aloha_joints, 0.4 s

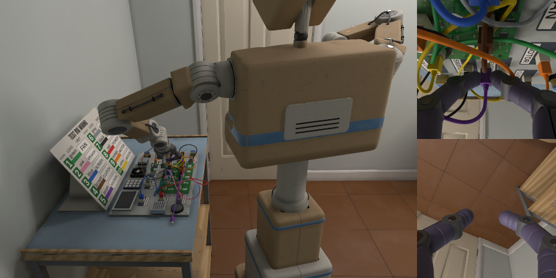R joints 112 42 -113 136 -71 -4 76, 322 -254 232, 17 4 -98, -26 97 0, 26, tips 0 -21 146, 0 21 147. L joints 34 69 -77 103 -9 -23 -9, 420 380 61, 62 -18 -77, 23 97 -4, 6, tips 0 11 146, 0 -12 146. Torso joints 659. Base. Camera -842 430 772, 88 -16 -45, -20 -98 -5
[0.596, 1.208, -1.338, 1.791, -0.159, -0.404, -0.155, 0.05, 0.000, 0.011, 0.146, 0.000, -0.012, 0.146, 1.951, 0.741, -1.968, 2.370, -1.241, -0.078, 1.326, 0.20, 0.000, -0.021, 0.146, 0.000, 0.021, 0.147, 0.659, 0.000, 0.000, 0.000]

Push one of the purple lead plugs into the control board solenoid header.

[0.584, 1.183, -1.342, 1.752, -0.144, -0.387, -0.162, 0.00, 0.000, -0.004, 0.139, 0.000, 0.010, 0.135, 1.951, 0.741, -1.968, 2.370, -1.241, -0.078, 1.326, 0.20, 0.000, -0.022, 0.146, 0.000, 0.022, 0.147, 0.659, 0.000, 0.000, 0.000]
